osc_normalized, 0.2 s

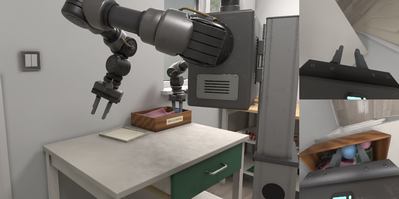R 488 -681 67, -4 1 -100, -95 32 4, 47. L 520 113 201, 38 13 -91, 87 30 40, 36. Base. Camera -108 894 410, 45 -88 -15, -89 -46 0

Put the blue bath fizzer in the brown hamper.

[-0.001, 0.000, -0.015, 0.000, 0.000, 0.000, 0.20, 0.000, 0.000, 0.000, 0.000, 0.000, 0.000, 0.35, 0.000, 0.000, 0.000]
